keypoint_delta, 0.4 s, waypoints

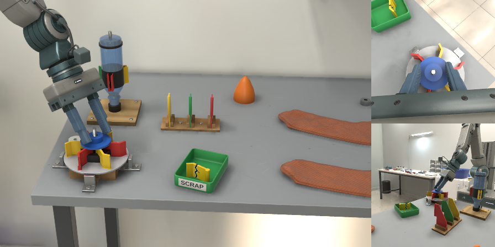R -179 596 1014, 42 82 -37, -66 0 -75, 42. Camera 678, 0 49 87, 100 0 0

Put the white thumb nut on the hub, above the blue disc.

R493477513496503497493503500
